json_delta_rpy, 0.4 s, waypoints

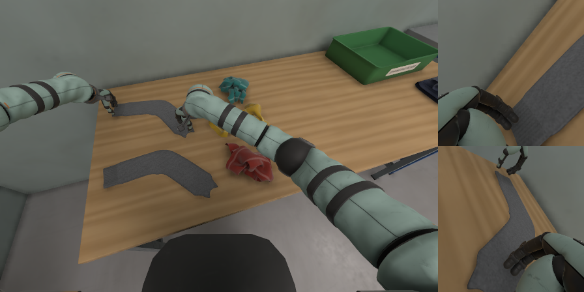R 566 130 42, -1 0 -100, 73 68 0, 34, tips 13 16 104, 18 62 105, 4 63 105. L 662 445 40, -1 0 -100, -98 -17 1, 34, tips 13 -16 105, 18 -62 105, 4 -63 105. Base. Head 0 48. Camera 148 2 536, 55 0 -84, 0 -100 0

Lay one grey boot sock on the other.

{"right": {"position": {"x": 6.4, "y": 5.9, "z": -22.1}, "rotation": {"roll": 0.4, "pitch": -0.6, "yaw": 0.0}, "thumb": {"thumb_x": 0.1, "thumb_y": -0.3, "thumb_z": 0.0}, "index": {"index_x": 0.0, "index_y": 0.3, "index_z": -0.2}, "middle": {"middle_x": 0.0, "middle_y": 0.5, "middle_z": 0.0}}, "left": {"position": {"x": 10.6, "y": 3.1, "z": -22.1}, "rotation": {"roll": 0.2, "pitch": -1.0, "yaw": 0.0}, "thumb": {"thumb_x": 0.1, "thumb_y": 0.0, "thumb_z": 0.0}}, "head": {"pan": -0.1, "tilt": 0.0}}
